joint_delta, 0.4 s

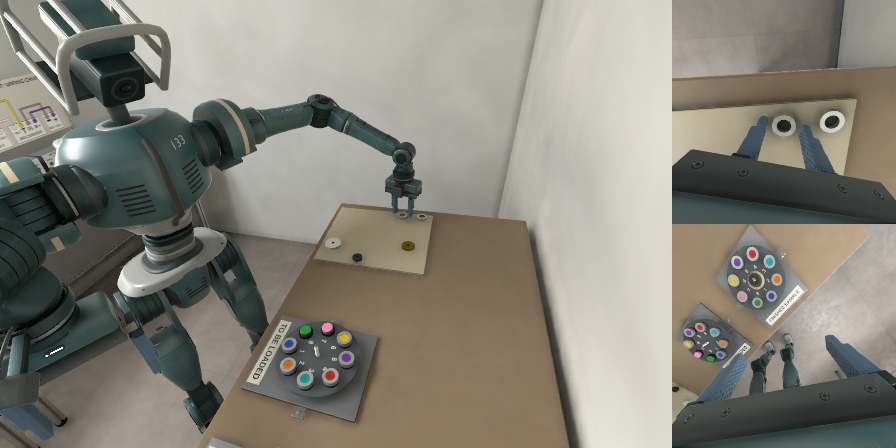R joints 105 51 -89 94 -79 102 -126, 477 -271 1165, 0 0 -100, -18 -98 0, 110. L joints 32 87 -57 73 95 -65 -100, 334 630 893, 0 -1 -100, 99 11 0, 45. Torso joints 475. Base. Camera 866 -233 1542, -58 59 -56, 75 66 -9

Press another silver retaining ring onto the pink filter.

L494490497491498510498500 B500500500
